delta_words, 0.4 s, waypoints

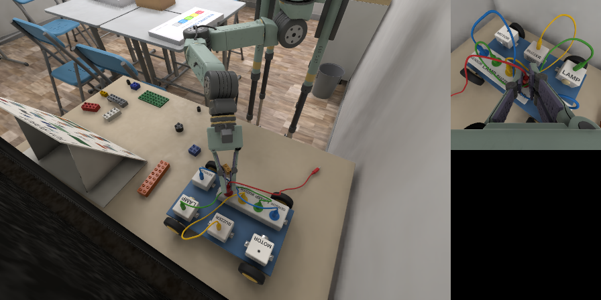R 6 473 257, 8 70 -71, -99 0 -11, 11. Camera 1357, 0 79 61, 100 0 0

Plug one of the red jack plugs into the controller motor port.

R down 7 tipaway 1 close 5
